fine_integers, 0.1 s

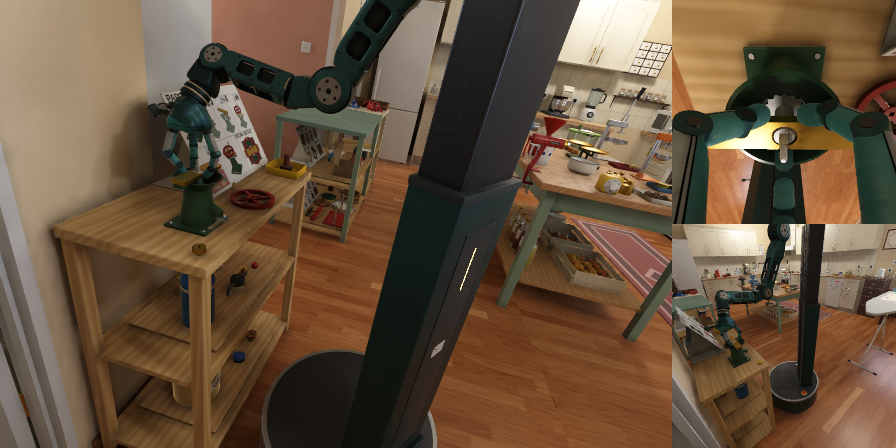R 394 302 137, -4 -2 -100, 7 -100 2, 36, tips 0 -23 150, 19 11 150, -29 17 153. Base. Camera -400 632 438, 62 -66 -43, -67 -73 15
39380,30204,13692,31216,1083,-642,3565,0,-2251,14981,1902,1098,14962,-2935,1695,15317,0,0,0

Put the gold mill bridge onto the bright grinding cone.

39265,30129,13517,31223,1080,-635,2114,0,-1623,14721,919,497,14516,-892,512,14426,5,-1,3
